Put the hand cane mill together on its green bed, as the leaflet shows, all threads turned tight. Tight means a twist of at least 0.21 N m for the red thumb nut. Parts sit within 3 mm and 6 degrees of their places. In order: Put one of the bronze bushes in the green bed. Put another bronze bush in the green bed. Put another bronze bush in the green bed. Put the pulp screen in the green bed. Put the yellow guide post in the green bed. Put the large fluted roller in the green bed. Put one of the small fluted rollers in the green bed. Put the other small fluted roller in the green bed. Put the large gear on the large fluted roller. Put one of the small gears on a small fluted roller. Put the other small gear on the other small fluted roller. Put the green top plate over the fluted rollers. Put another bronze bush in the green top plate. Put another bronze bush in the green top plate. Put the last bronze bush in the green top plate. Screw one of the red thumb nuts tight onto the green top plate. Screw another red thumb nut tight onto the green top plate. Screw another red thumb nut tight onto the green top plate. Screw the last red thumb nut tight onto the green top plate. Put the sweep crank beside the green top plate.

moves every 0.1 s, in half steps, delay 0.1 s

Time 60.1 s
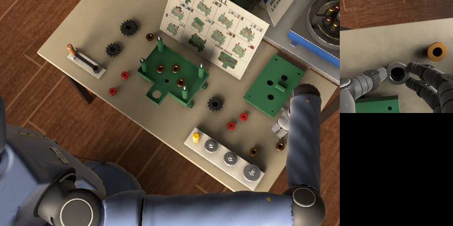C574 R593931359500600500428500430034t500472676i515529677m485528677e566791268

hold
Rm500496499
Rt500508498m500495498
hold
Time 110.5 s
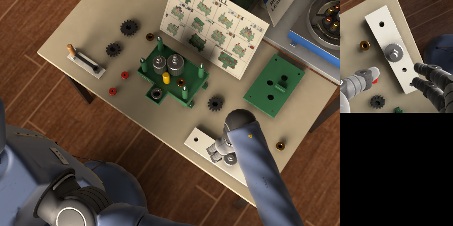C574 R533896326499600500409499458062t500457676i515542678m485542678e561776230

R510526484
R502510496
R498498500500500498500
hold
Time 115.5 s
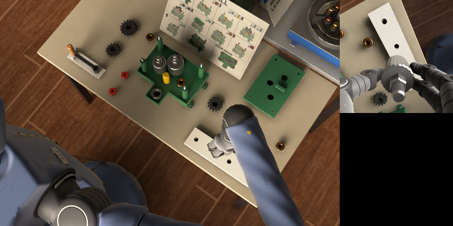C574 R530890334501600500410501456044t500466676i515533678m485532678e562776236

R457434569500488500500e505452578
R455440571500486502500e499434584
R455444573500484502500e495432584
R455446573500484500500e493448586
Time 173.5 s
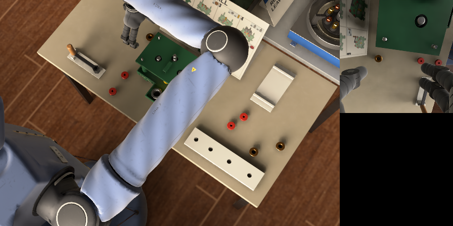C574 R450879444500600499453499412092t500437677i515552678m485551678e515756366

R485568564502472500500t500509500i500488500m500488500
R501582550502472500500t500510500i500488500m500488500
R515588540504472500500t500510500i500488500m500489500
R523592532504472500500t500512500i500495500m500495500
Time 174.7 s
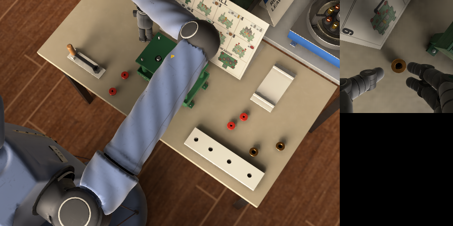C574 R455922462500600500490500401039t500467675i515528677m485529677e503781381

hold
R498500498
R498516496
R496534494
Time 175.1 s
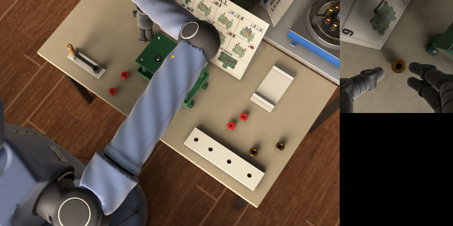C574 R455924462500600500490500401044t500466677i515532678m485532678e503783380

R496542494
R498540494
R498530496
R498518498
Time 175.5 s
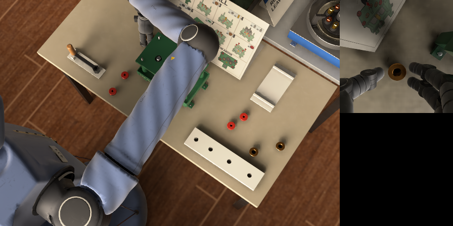C574 R455932461500600500490500401044t500466677i515532678m485532678e503788381

R498508500
hold
hold
R498496500
R498492500
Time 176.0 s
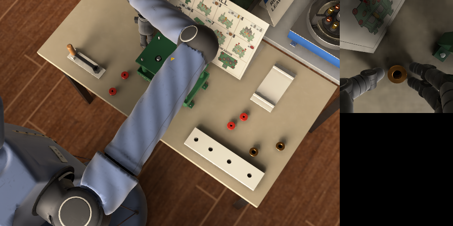C574 R455933461500600500490500401044t500466677i515532678m485532678e503789381

hold
hold
R496496498
hold
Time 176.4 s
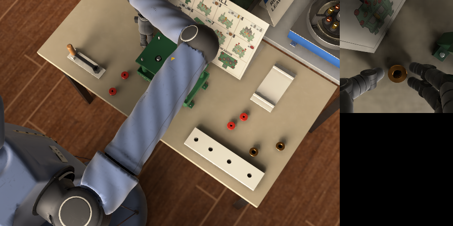C574 R455932461500600500490500401044t500466677i515532678m485532678e503789381

Rt500505500i500496500m500496500
Rt500512500i500488500m500488500
R498498500t500503499i500498499m500497499
Rt500502500i500498500m500498500
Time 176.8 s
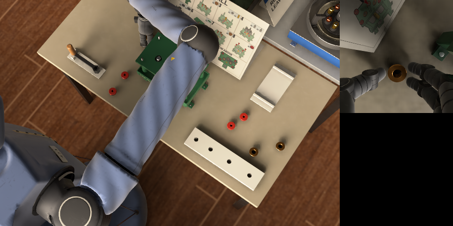C574 R455932461500600500490500401030t500473677i515526678m485526678e503789381

Rt500501500i500499500m500499500
Rt500507498i500495499m500495499
Rt500511497i500492498m500492498
Rt500512496i500490497m500491497
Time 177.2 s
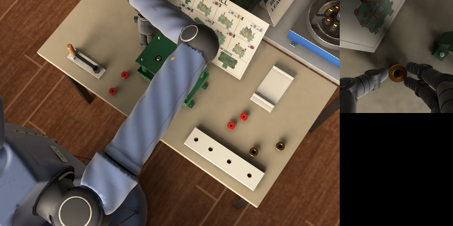C574 R455932461500600500490500401029t500474676i515526678m485525678e503789381

hold
hold
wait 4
R498496500
R498486500e498488502
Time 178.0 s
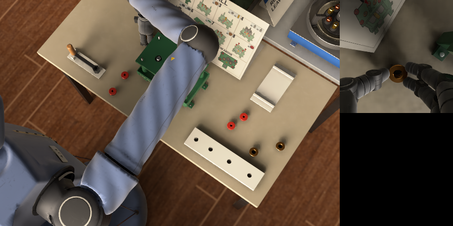C574 R455932461500600500490500401026t500476676i515525678m485524677e503789381

R498472500e498478500
R498450500e506472494
R498432498e504464494
R498410500
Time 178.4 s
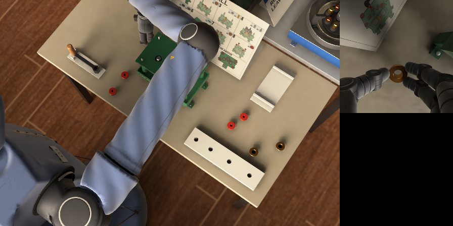C574 R455927461500600500490500401026t500476676i515525678m485524677e503784381

R496402500
R496394502
R498394500
R500394496498498500500e502432482
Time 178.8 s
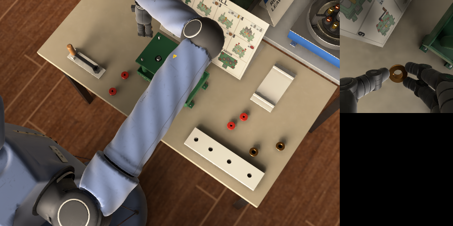C574 R455904461500600501490501401026t500476676i515525678m485524677e506767376

R506398486498490500500
R517406470500468500500
R527418452500448500500
R541436435500436500500
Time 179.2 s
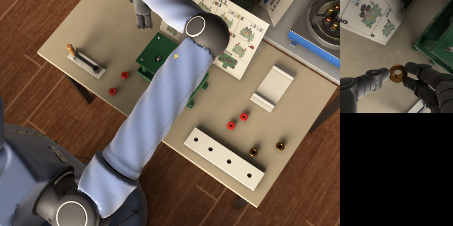C574 R457885458500600501501501400026t500476676i515525678m485523677e508755371

R545454423498430500500e539436437
R549468417498430500500e539444435
R551476417498430500500e541452431
R553482413498430500500e541460429
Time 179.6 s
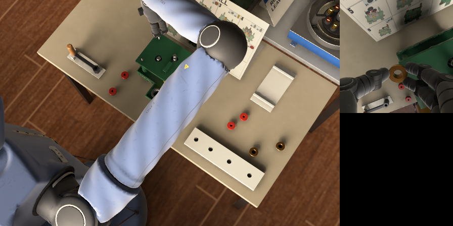C574 R469874440500600501554501416026t500476676i515525678m485523677e519737352

R551482415498434500500e541462427
R549486417498450500500e541472429
R545494423498468500500e539482435
R531508445498484500500
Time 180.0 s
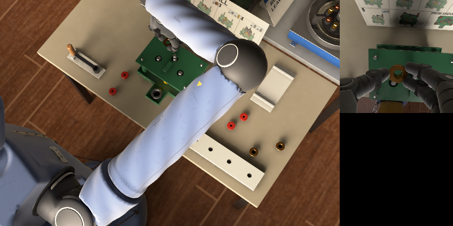C574 R480872422500600501584500446026t500476676i515525678m485523677e528730336

R517516470
R504514488
R500504498
hold
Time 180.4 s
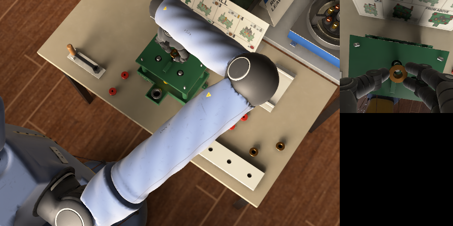C574 R484875416500600500587500450026t500476676i515525678m485523677e530731334

hold
R494500498500500500500
R494506500
R494508500e508520504
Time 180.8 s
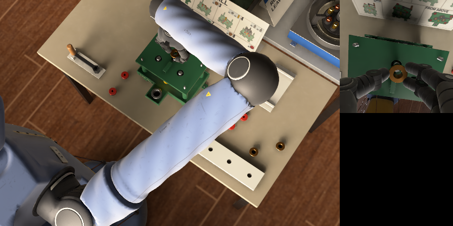C574 R484875415500600500587500450026t500476676i515525678m485523677e530732334

R496508500e516528500
R498508500e518532500
R498510500e518532500
R496510498
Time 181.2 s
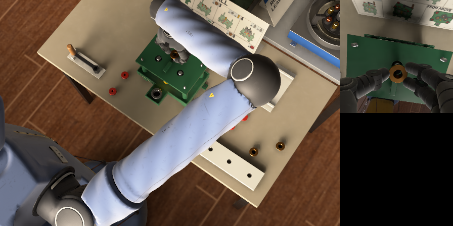C574 R484877416500600500587500450026t500476676i515525678m485523677e533737335

R496512498
R496512500
R496514500
R496510500
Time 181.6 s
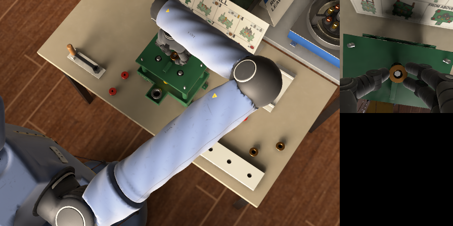C574 R484881416500600500587500450026t500476676i515525678m485523677e534740336

R498508500
R498506500
R496504498
R496504498
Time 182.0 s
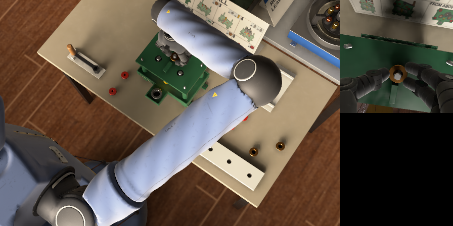C574 R484883416500600500587500450026t500476676i515525678m485523677e534741336

R496504500
R498504500
hold
hold
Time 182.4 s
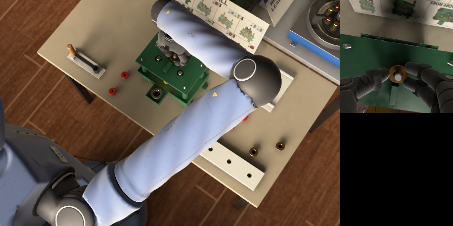C574 R484884416500600500587500450025t500476676i515524677m485523677e534742337

Rt500508498i500493499m500495499
Rt500503500i500498500m500498500
Rt500499500i500501500m500501500
Rt500498499i500502500m500502500
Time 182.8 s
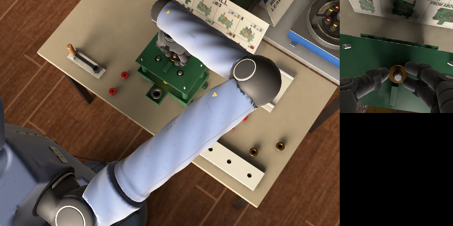C574 R484884416500600500587500450026t500475677i515524677m485523677e534742337

Rt500498499i500504500m500504500
Rt500497500i500504500m500505500
Rt500493500i500508500m500506500
Rt500492501i500509501m500505501
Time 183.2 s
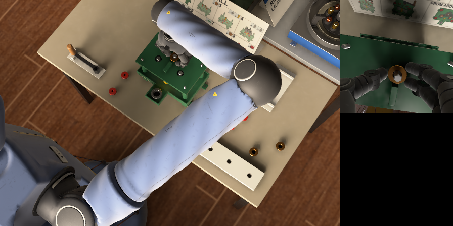C574 R484884416500600500587500450032t500472676i515527677m485527677e534742337

Rt500493501i500508501
Ri500506501m500502501
Rm500502501
Ri500501501
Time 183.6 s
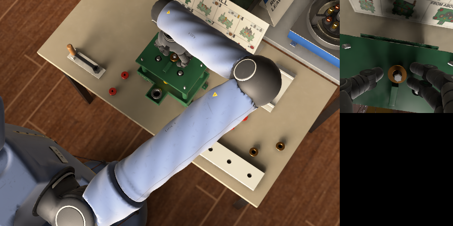C574 R484884416500600500587500450047t500464677i515535678m485531678e534742337

Rt500503499i500499500m500499500
Rt500507498i500496499m500497499
R496498498t500508498i500495499m500496499
R496488500t500499501i500498501m500502501
R498472500i500500501m500504501
R502450494
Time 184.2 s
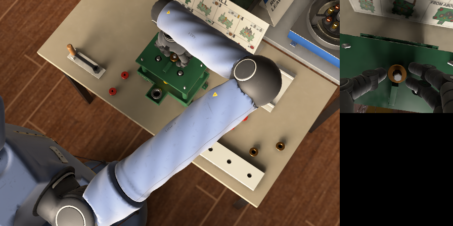C574 R484883416500600500587500450040t500468676i515532678m485530678e534741336

R510432486
R527418470500502500500e511454442
R541420455500506500500e519456424
R555446439500510500500e531476415
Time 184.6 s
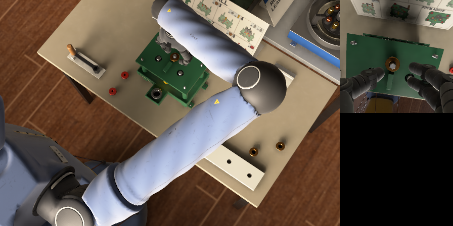C574 R488868411500600501586500449044t500466677i515532678m485532678e536731323

R567480431498512500500e539498415
R569512427498512500500e553538417
R567532429498514500500e561566421
R565546429498514500500
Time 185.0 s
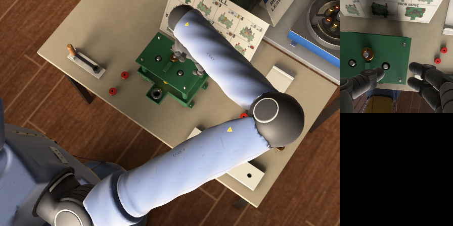C574 R503866396500600501581501442044t500466677i515532678m485533678e547737304

R563548433500514498500
R561552433500512498500e543562425
R561550431498512498500e545578421
R563552431498514498500e537568421
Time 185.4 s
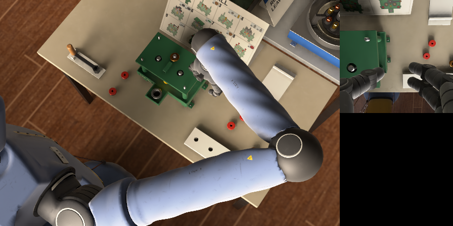C574 R517877381499600501575501434044t500466677i515532678m485533678e557750287

R563552433500514498500e525550424
R561550433500514500500e519542424
R561550433500514500500e521562416
R561552431500512498500e519576416
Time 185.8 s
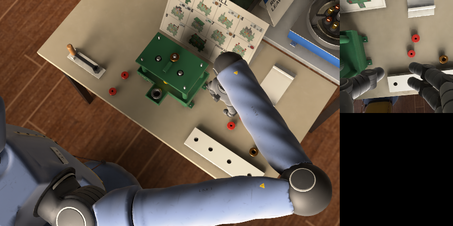C574 R531889367499600500568501426044t500466677i515532678m485533678e562761270

R561556429500512498500
R559554431500510498500
R557554433e505556422
R555554431e501562422
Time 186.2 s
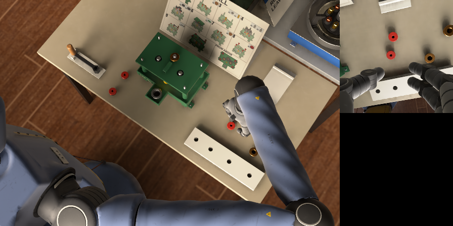C574 R545901352499600500562501421044t500466677i515532678m485533678e564774252

R557556431
R553558435
R547556443
R531550461e497538468
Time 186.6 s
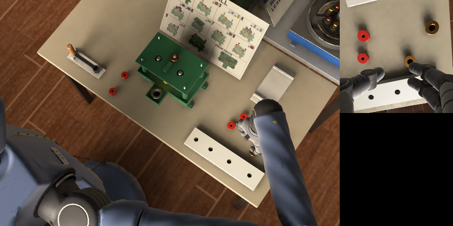C574 R558914337499600500562501421044t500466677i515532678m485533678e563783239

R516540478e498540482
R504522490
hold
R498496500
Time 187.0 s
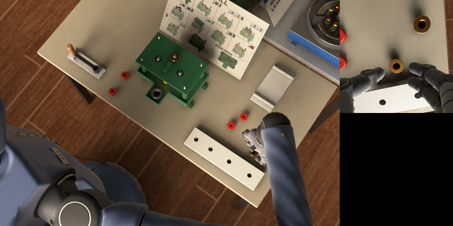C574 R561922333499600500562501422044t500466677i515532678m485533678e563788236

hold
R498500500
R496516500
R494534500
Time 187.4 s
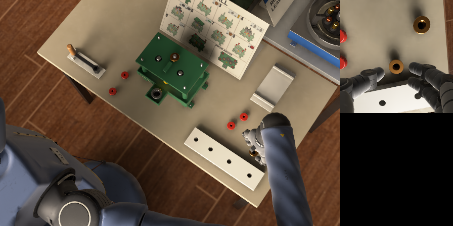C574 R561922333500600500562500421044t500466677i515532678m485533678e563788236

R496540500e502538506
R496538500e502538504
R496530498
R496516500
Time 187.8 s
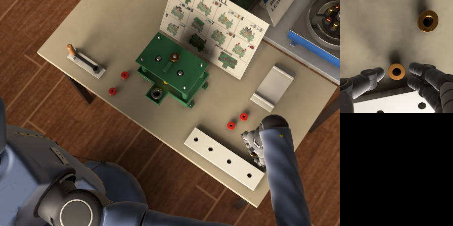C574 R561931333500600500562500422044t500466677i515532678m485533678e563794238

R496506498
hold
R498500500
hold
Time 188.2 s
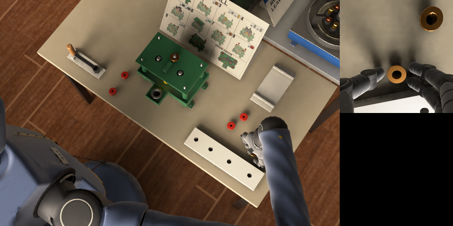C574 R561933333500600500562500422044t500466677i515532678m485532678e564795238

Ri500501500
R498496500
R498492500
R498490500
hold
R496496500
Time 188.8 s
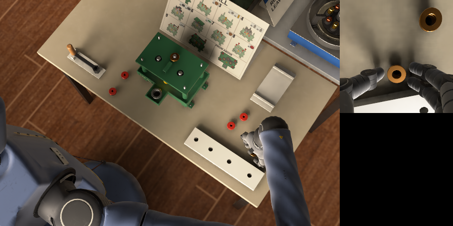C574 R561933333500600500562500422044t500466677i515533678m485533678e563794238

hold
Rt500505500i500496500m500496500
R498496500t500512500i500488500m500488500
hold
Rt500504498i500497499m500497499
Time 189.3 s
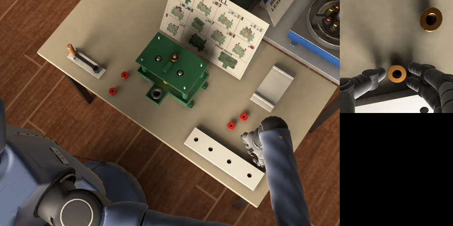C574 R561933333500600500562500422030t500474677i515526678m485526678e563794238

Rt500507497i500496498m500496498
Rt500511495i500493497m500493497
Ri500492498m500492498
Rt500510497i500491498m500492498
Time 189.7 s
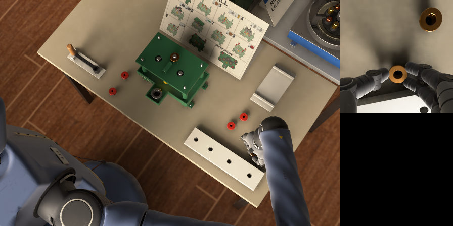C574 R561933333500600500562500422026t500476675i515525677m485524678e563794238

hold
hold
hold
hold
